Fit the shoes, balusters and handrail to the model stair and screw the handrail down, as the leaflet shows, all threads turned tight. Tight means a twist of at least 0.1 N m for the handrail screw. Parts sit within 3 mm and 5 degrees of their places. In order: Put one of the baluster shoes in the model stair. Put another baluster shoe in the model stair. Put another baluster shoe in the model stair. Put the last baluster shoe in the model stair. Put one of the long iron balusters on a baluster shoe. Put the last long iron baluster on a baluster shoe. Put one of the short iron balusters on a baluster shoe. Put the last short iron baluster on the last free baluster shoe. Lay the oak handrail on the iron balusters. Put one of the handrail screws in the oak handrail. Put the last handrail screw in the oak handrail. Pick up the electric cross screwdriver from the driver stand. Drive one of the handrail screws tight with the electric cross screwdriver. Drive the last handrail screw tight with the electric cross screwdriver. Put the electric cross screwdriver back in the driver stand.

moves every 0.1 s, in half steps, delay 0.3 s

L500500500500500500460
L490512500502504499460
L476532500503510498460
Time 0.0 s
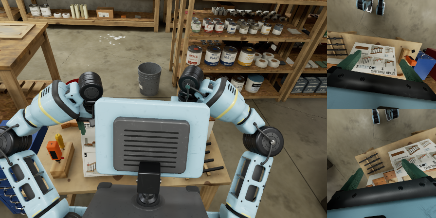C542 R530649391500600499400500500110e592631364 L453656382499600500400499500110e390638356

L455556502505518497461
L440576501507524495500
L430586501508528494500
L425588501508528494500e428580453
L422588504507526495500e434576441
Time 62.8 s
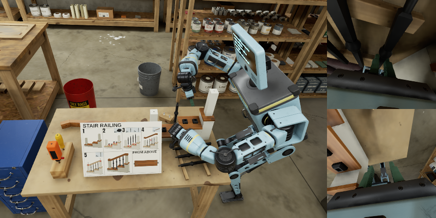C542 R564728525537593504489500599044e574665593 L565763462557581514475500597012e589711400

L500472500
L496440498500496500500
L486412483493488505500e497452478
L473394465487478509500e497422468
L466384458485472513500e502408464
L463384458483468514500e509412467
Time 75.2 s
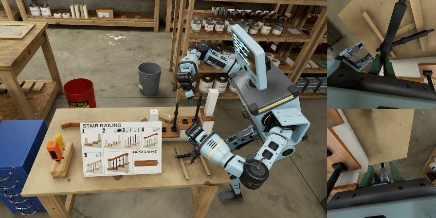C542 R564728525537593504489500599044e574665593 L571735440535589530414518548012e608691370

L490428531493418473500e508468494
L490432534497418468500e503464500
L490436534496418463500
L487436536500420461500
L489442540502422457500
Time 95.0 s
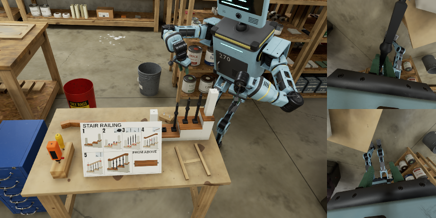C542 R548693565527593527429500570044e516649625 L630709513520594527420500559012e692679482

B502469530
B502468531
B502468531
B502467532
B502466533
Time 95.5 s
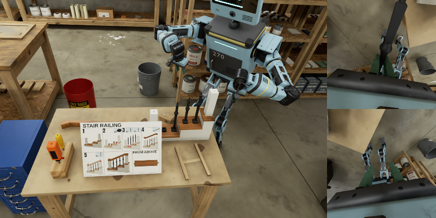C542 R542693565524593530422500562044e503649621 L629709521517594529414500551012e694679497

B502465534
B502464535
B502463536
B502462537
B502462537
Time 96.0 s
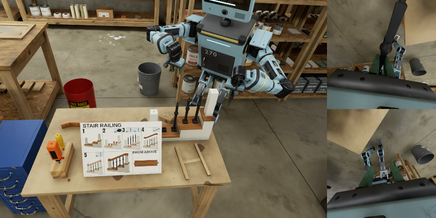C542 R534693563520593532415500552044e490649614 L626709531514594531408500540012e694679515

B502462537
B503461538
B503460539
B503460539
B502460539
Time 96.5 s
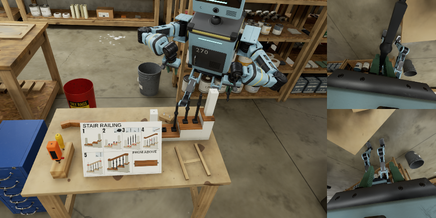C542 R527693560515593535408500540044e475649604 L622709541509594533404500526012e691679535

B502459539
B502459540
B503459540
B503459540
B503459539
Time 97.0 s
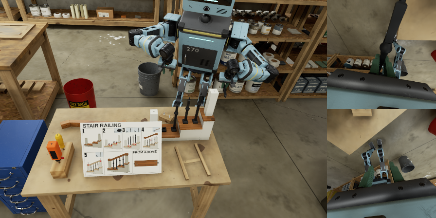C542 R518693556509593537403500524044e459649589 L616709552504594534401500510012e684679559

B502459539
B502459540
B503459540
B503460539
B503460539
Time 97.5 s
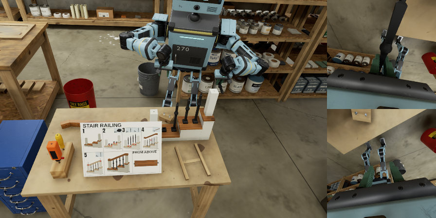C542 R512693551504593538401500511044e449649578 L609709561499594534400500497012e676679575

B502460539
B502461538
B502461537
B503462537
B503462537
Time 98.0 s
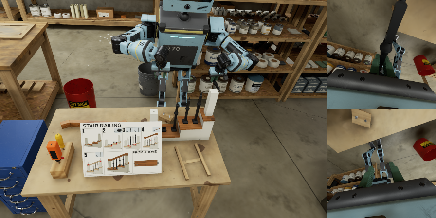C542 R506693544498593538400500496044e440649562 L600709569494594533402500482012e665679593

B502463536
B502464535
B502465534
B502465534
B502466533
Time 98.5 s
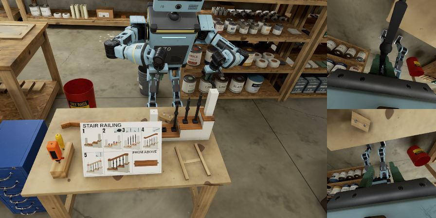C542 R501693537493593537402500482044e433649545 L591709575489594532405500468012e651679608

B502467532
B502468531
B501469530
B501470529
B502472528
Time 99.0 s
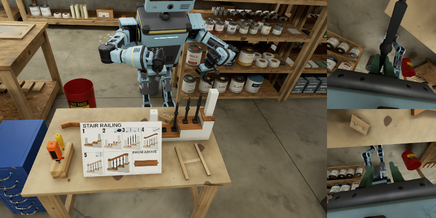C542 R497693531488593536405500469044e429649530 L581709579485594531410500456012e638679620

B502473527
B501474525
B501475524
B501476523
B501477522
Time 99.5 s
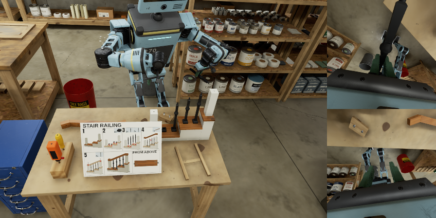C542 R495693525485593535409500459044e428649517 L574709582482594529415500447012e625679629

B501479520
B501481519
B501482517
B501483516
B500485515
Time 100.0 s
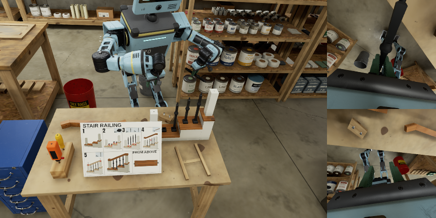C542 R493693520482593533413500451044e427649506 L567709584480594527420500440012e614679635

B500487513
B500488512
B501489510
B501491509
B500493507
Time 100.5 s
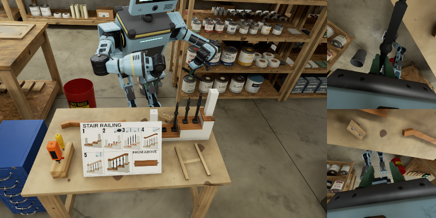C542 R493693516480593532416500446044e427649499 L562709585478594526424500435012e606679638

B500494506
B500496504
B500497502
hold
hold
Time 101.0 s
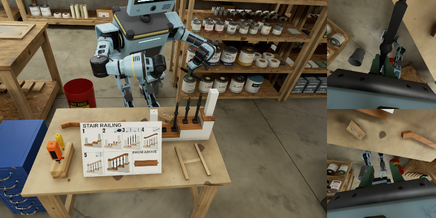C542 R492693515479593531417500444044e428649495 L560709585477594525426500433012e602679640

hold
R483510490e482494498 L490506473488504496500e502488486
R466522475e463488497 L480514441476508490500e505476472
R458526468e457496498 L468518410462510485500e503466456
R462524470 L460522391452514480500e495478445
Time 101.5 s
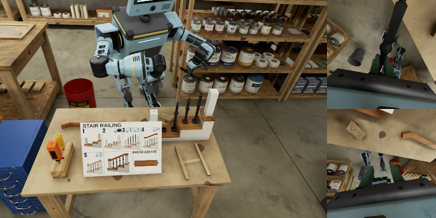C542 R492693514479593531418500443044e427649494 L559709584477594524426500432012e601679640

R472520481 L458524381449516480500e484504435
R482512488 L455522377451516479500e473520431
R493504493 L452518377453516479500e467524428
R498500497 L451514378455516481500e460532430
L449512379457516481500e454536432
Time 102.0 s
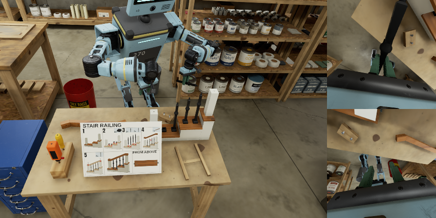C542 R483699508479593531418500443044e418649494 L549715558493599489418488445012e600675627

L449508379459514480500
L448506378456514479500
L448506378455516478500
L451506378451518476500
L454504379448518475500
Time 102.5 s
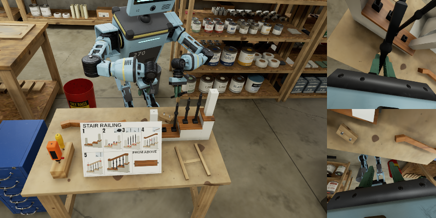C542 R482699507479593531418500443044e417649494 L535719525506587451408485463012e588682608

L454502383447518476500
L457500391448516475500
L462502412456514479500
L471504435467512484500
L484510463479506491500
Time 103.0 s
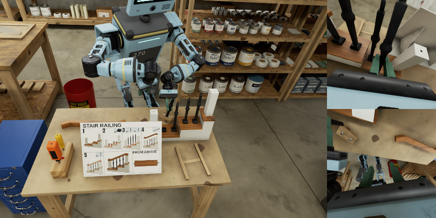C542 R482699507479593531418500443044e417649494 L522721493511554417402493483012e573688594

L494516487490502497500
L499512498
hold
L500498500
hold
